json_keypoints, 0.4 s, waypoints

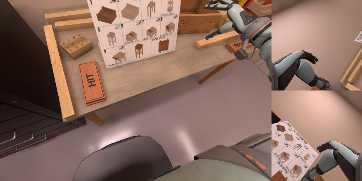R 497 -407 970, 68 18 -71, 68 18 71, 81, tips 13 -10 103, 18 89 104, 3 90 105. L 571 264 1055, 68 -19 -71, -68 18 -71, 64, tips 13 -1 104, 18 -78 105, 3 -78 106. Base. Head -19 47. Camera 226 -26 1183, 37 -22 -90, -31 -95 10
{"right": {"points": [415.4, -428.7, 1055.4, 462.8, -416.1, 934.9, 531.7, -397.8, 1005.9], "thumb": [12.6, -10.4, 103.3], "index": [17.8, 89.0, 104.3], "middle": [3.4, 89.7, 105.3]}, "left": {"points": [489.1, 286.1, 1139.6, 542.1, 271.4, 1024.9, 599.6, 256.0, 1084.4], "thumb": [12.9, -1.0, 104.3], "index": [17.6, -77.6, 105.4], "middle": [3.5, -78.0, 105.5]}, "base": [0.0, 0.0, 0.000], "head": [-0.329, 0.829]}

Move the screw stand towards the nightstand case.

{"right": {"points": [415.4, -427.9, 1055.9, 462.8, -415.2, 935.3, 531.7, -397.0, 1006.3], "middle": [3.4, 89.6, 105.3]}, "left": {"points": [489.1, 287.1, 1139.4, 541.9, 272.4, 1024.6, 599.8, 256.9, 1084.4], "thumb": [12.2, -0.4, 104.6], "middle": [3.5, -78.6, 105.4]}, "base": [14.0, 123.6, -0.064]}
